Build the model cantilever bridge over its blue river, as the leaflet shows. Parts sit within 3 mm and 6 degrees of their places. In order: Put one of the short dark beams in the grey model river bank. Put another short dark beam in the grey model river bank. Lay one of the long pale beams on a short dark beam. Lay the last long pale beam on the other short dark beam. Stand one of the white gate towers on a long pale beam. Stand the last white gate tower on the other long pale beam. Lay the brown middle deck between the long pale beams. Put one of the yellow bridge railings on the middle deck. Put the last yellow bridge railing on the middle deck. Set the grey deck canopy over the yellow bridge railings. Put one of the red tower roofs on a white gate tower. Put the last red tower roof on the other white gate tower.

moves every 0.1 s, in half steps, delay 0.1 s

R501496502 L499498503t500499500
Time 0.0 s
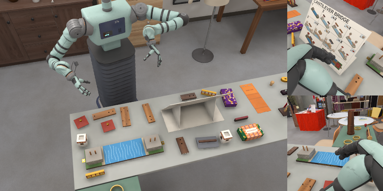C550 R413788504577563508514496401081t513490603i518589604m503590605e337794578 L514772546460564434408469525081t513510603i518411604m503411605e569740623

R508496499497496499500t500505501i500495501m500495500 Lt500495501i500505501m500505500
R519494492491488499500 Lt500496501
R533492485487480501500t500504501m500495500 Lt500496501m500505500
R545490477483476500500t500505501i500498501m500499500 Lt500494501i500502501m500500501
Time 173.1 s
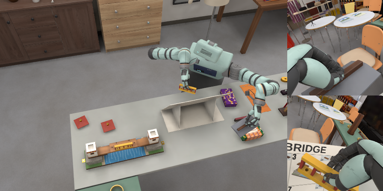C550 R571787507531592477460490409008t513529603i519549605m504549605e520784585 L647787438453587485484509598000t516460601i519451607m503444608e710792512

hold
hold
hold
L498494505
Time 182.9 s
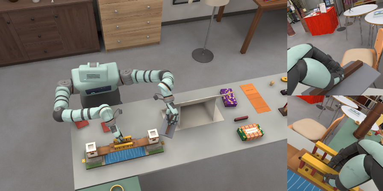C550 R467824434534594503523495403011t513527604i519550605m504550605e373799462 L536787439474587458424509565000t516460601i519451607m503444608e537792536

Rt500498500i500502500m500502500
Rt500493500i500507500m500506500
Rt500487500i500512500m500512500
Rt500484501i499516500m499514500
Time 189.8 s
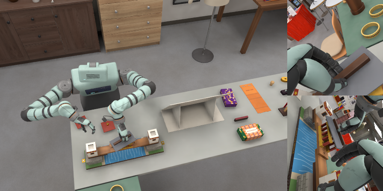C550 R417818442521592468591470472047t513510605i518569605m503569605e319811470 L468815427491599494443500582011t513472604i518449605m503448605e509786505

hold
Lt502483493i500512495m500505498
Lt501484494
hold
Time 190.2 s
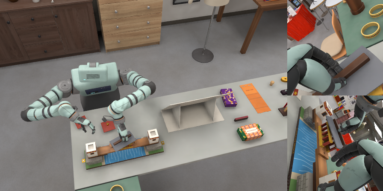C550 R417818442521592468591470472047t513510605i518569605m503569605e319811470 L468815427491599494443500582009t513471603i518450605m504448604e509786505

L501498502
hold
hold
L502498504t500494500i499503500m500505500
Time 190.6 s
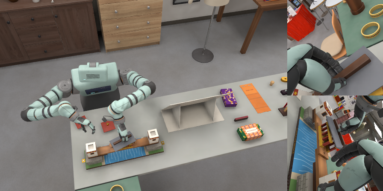C550 R417818442521592468591470472047t513510605i518569605m503569605e319811470 L469816427491599494443500582009t513471604i519450605m504448604e509786505

Lt501488497m500509495
Lm500509495
hold
Lt501488497m501507496
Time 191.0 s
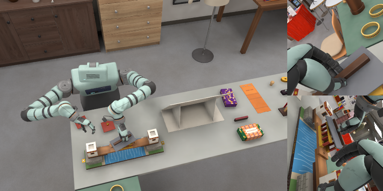C550 R417818442521592468591470472047t513510605i518569605m503569605e319811470 L469816427491599494443500582009t513471605i518449606m503449604e509786505

hold
hold
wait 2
L501480502
L499464503500502500500
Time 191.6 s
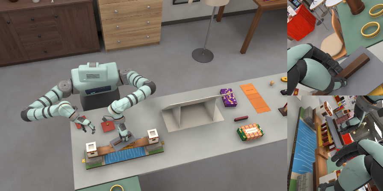C550 R417818442521592468591470472047t513510605i518569605m503569605e319811470 L469815427491599494443500582010t513471605i518449606m504449604e508785505

L498468505497514497500
L500478506492528497500
L503486507490534497500
L500492506490534496500
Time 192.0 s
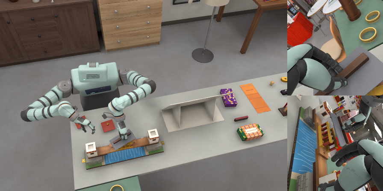C550 R417818442521592468591470472047t513510605i518569605m503569605e319811470 L468810428492599493453503588009t513471605i518449606m504450603e510785507

L500496504491530495500
L498498505495526498500
L500508504497514499500
L502514504498504501500
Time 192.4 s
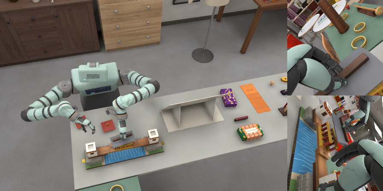C550 R417818442521592468591470472047t513510605i518569605m503569605e319811470 L468810428493599489475509596009t513471605i518449606m504450603e516788509

L502510504
L500502504
hold
hold
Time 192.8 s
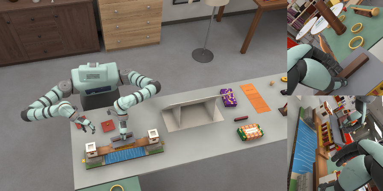C550 R417818442521592468591470472047t513510605i518569605m503569605e319811470 L468812429492599488476510597009t513471605i518449606m504450603e517789509

hold
L501500502502504504500
L503504501505508507500
L503506501505510507500
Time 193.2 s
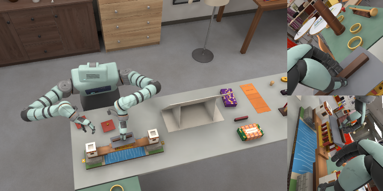C550 R417818442521592468591470472047t513510605i518569605m503569605e319811470 L468813429490599489478508597009t513471605i518449606m504450603e517790509

L501506502502508506500
L500506504502504504500
L499506509
L500504506505500502500
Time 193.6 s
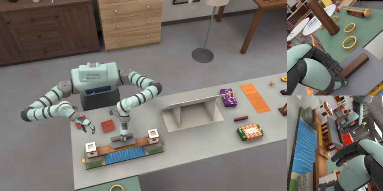C550 R417818442521592468591470472047t513510605i518569605m503569605e319811470 L468815429486599492483505598009t513471605i518449606m504450603e519792510

L500504500512500504500
L500504494517500504500
L500502496512500502500
hold
